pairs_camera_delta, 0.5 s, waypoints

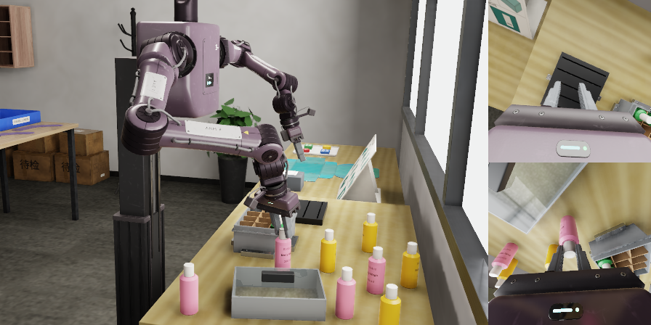R 104 183 1410, 21 86 46, -76 -16 63, 23. L 211 -22 1956, 32 92 23, 9 22 -97, 35. Base. Camera 624, 2 -97 -23

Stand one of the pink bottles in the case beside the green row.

R: position x=-1 y=-103 z=+21 rotation rx=+0.2 ry=+0.4 rz=+0.1 grip=-5 | L: position x=+0 y=+0 z=+0 rotation rx=+0.1 ry=-0.5 rz=-0.4 | base forward=+0 left=+0 turn_left=+0.0
